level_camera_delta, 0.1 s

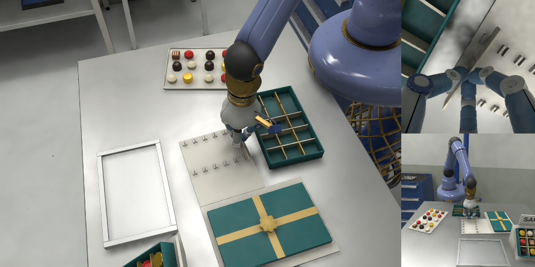R 52 725 496, -1 100 0, -96 -1 -29, 0, tips 0 -9 147, 5 4 146, -6 4 146. Camera 1657, -5 82 58, 100 6 0

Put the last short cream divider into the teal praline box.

R500484500t500514493i485490489m514491490
